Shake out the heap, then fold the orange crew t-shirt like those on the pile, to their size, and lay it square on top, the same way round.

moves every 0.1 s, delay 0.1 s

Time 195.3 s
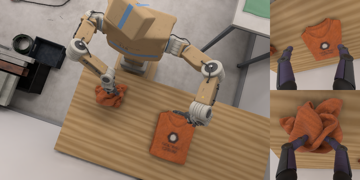C584 R456775277495599484595500469038t500474646i500529647e424682326 L575735233493599489580499440126t500575646i500426647e591672295

Rt500506500i500494500
Rt500506500i500494500
Rt500506500i500494500
Rt500506500i500494500
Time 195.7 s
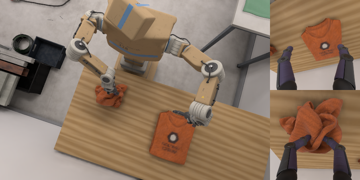C584 R456775277495599484595500469025t500482646i500523647e424682326 L575735233493599489580499440126t500575646i500426647e591672295

Rt500506500i500494500
Rt500506499i500494499
Rt500506499i500493499
Rt500506499i500493499
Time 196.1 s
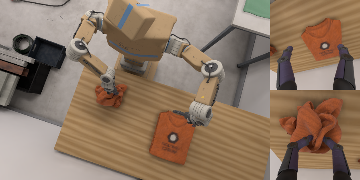C584 R456775277495599484595500469013t500488646i500518647e424682326 L575735233493599489580499440126t500575646i500426647e591672295

Rt500505500
Rt500505500i500494500
Rt500506500i500494500
Rt500507499i500493499
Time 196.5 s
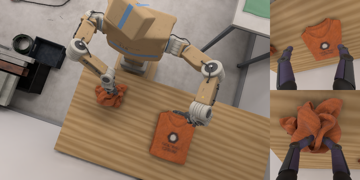C584 R456775277495599484595500469007t500492647i500516648e424682326 L575735233493599489580499440126t500575646i500426647e591672295

Rt500508499i500494499
Rt500514493i500479491
Rt500524485i500463479
Rt500532477i500452466
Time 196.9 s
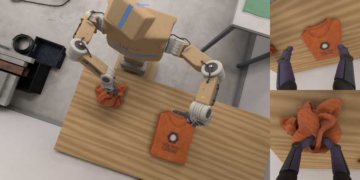C584 R456775277495599484595500469003t500495647i500515648e424682326 L575735233493599489580499440126t500575646i500426647e591672295

Rt500531479i500453468
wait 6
R499498502
Re503498501
R499498502
hold
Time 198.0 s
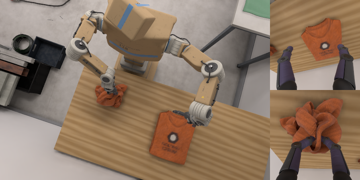C584 R455774277495599484595500469002t500495646i500514647e424681326 L575735233493599489580499440126t500575646i500426647e591672295

hold
R498480500496496501500 L496499508498503502500
R498461498492492501500 L492499514496506505500
R498453498490491501500 L491498517494508506500
